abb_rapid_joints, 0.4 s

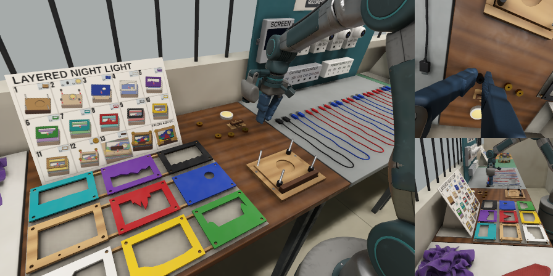R joints 0 29 94 6 59 -20, 596 25 73, -2 9 -100, -28 95 10, 14. Torso joints 30. Base. Camera -65 399 503, 78 -21 -59, -22 -97 5
MoveAbsJ [-0.2,29.1,93.6,6.3,58.6,-19.7], vmax, fine, tool0;
g_MoveTo 14.2;
Set_torso [29.7];
Set_base [0.0,0.0,0.0];

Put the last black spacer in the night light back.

MoveAbsJ [-6.2,15.1,109.6,6.2,56.6,-13.8], vmax, fine, tool0;
g_MoveTo 0.0;
Set_base [-0.1,-0.1,0.0];
